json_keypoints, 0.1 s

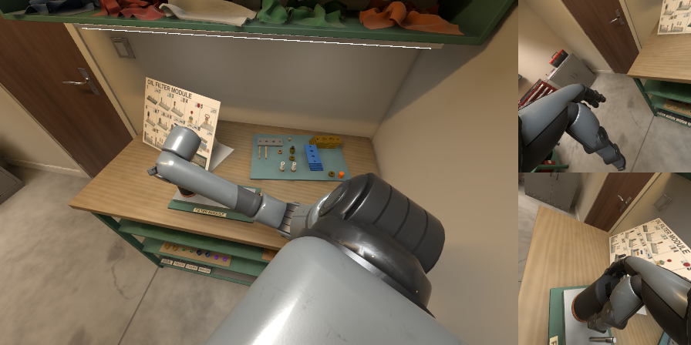R 592 -211 123, 0 -1 -100, 99 -16 0, 73, tips 17 2 123, 28 91 125, 6 92 125, -13 41 66. L 542 272 255, 0 0 -100, -100 0 0, 96, tips 17 13 122, 29 -106 123, 6 -107 125, -18 -107 121. Base. Head -48 48. Camera 103 -59 623, 45 -50 -74, -74 -67 0
{"right": {"points": [593.0, -210.0, 243.2, 546.5, -203.2, 123.3, 638.3, -218.3, 123.0], "thumb": [16.9, 1.7, 123.3], "index": [27.6, 90.9, 124.6], "middle": [5.6, 91.6, 124.7], "ring": [-13.2, 40.6, 65.7]}, "left": {"points": [541.8, 272.0, 374.6, 483.7, 271.8, 254.7, 599.7, 271.8, 254.6], "thumb": [16.9, 12.7, 121.9], "index": [29.1, -106.0, 123.5], "middle": [5.6, -106.9, 124.6], "ring": [-18.0, -107.0, 121.0]}, "base": [0.0, 0.0, 0.000], "head": [-0.839, 0.839]}

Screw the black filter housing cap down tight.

{"right": {"points": [591.4, -211.1, 244.7, 548.2, -225.8, 124.6, 635.4, -196.4, 124.9], "thumb": [17.2, 1.8, 123.3], "index": [28.1, 91.2, 124.6], "ring": [-13.3, 40.7, 66.0]}, "left": {"points": [541.8, 272.4, 374.4, 483.7, 272.4, 254.4, 599.7, 272.4, 254.3]}}
